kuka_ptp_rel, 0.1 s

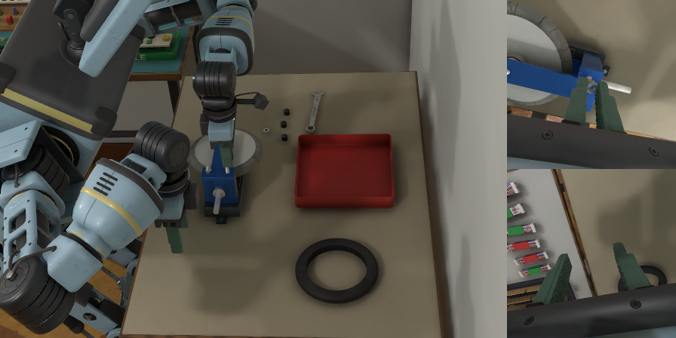R joints 143 75 -82 129 -67 109 -123, 357 -340 236, -1 0 -100, 0 100 0, 52. L joints 135 9 -92 105 -77 87 98, 401 -36 152, 1 0 -100, 5 -100 0, 12. Torso joints 340. Base. Camera 678 -1379 1322, -12 74 -66, 99 9 -9

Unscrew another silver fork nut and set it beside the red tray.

R: PTP_REL {A1 0.08, A2 0.07, A3 0.06, A4 0.08, A5 0.08, A6 0.05, A7 0.03}
L: PTP_REL {A1 -0.43, A2 -1.08, A3 0.86, A4 -3.56, A5 -0.47, A6 1.33, A7 -11.98}
L: GRIP(0.0)
